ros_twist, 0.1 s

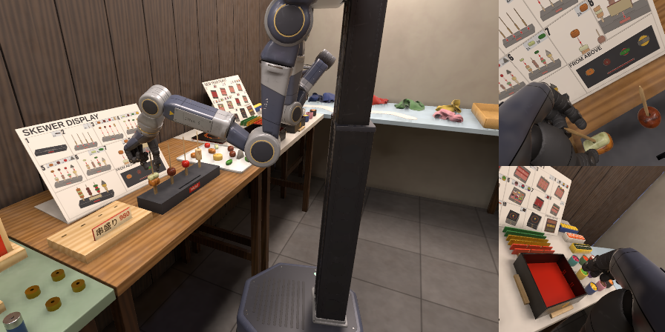R 41 -560 253, 15 -31 -94, 40 -85 34, 96, tips 15 -12 123, 21 106 124, 4 106 125, -13 107 122, -28 104 102. L 486 169 134, -13 -8 -99, -95 31 10, 15, tips 15 -25 124, 15 -68 126, 7 -43 73, -10 -41 65, -21 -39 59. Base. Camera 40 967 497, 16 -91 -39, -99 -17 -1

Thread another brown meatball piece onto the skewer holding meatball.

right_twist: {linear: {x: 0.000, y: 0.000, z: 0.000}, angular: {x: 0.00, y: 0.00, z: 0.00}}
right_gripper: {position: 0.096}
right_thumb: {thumb_x: 0.000, thumb_y: 0.000, thumb_z: 0.000}
right_index: {index_x: 0.000, index_y: 0.000, index_z: 0.000}
right_middle: {middle_x: 0.000, middle_y: 0.000, middle_z: 0.000}
right_ring: {ring_x: 0.000, ring_y: 0.000, ring_z: 0.000}
right_little: {little_x: 0.000, little_y: 0.000, little_z: 0.000}
left_twist: {linear: {x: -0.001, y: 0.002, z: 0.215}, angular: {x: 0.00, y: 0.00, z: 0.00}}
left_gripper: {position: 0.015}
left_thumb: {thumb_x: 0.000, thumb_y: 0.000, thumb_z: 0.000}
left_index: {index_x: 0.000, index_y: 0.000, index_z: 0.000}
left_middle: {middle_x: 0.000, middle_y: 0.000, middle_z: 0.000}
left_ring: {ring_x: 0.000, ring_y: 0.000, ring_z: 0.000}
left_little: {little_x: 0.000, little_y: 0.000, little_z: 0.000}
cmd_vel: {linear: {x: 0.000, y: 0.000}, angular: {z: 0.00}}
